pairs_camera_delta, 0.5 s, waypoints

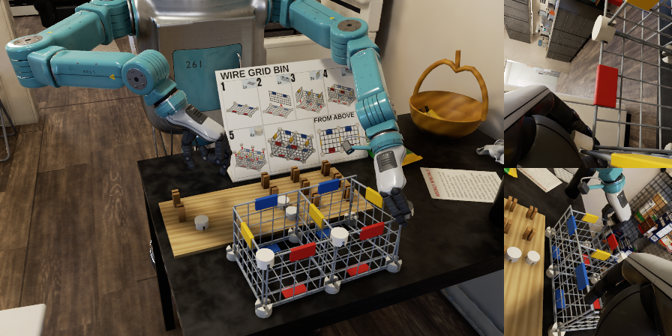R -91 -4 897, -1 84 55, 96 16 -23, 33, tips 15 13 124, 15 80 125, 6 43 74. L 300 99 857, 45 86 24, 28 -40 87, 0, tips 17 -36 122, 18 -55 123, 7 -46 61. Camera 681, 0 -84 -54

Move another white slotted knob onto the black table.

R: position x=+0 y=+0 z=+0 grip=+1 thumb thumb_x=+0 thumb_y=+0 thumb_z=+0 index index_x=+0 index_y=+0 index_z=+0 middle middle_x=+0 middle_y=+0 middle_z=+0 | L: position x=+1 y=-2 z=-1 rotation rx=+0.1 ry=+0.0 rz=-0.1 grip=+1 thumb thumb_x=-1 thumb_y=-11 thumb_z=-4 index index_x=+0 index_y=+11 index_z=-4 middle middle_x=+0 middle_y=+1 middle_z=+1
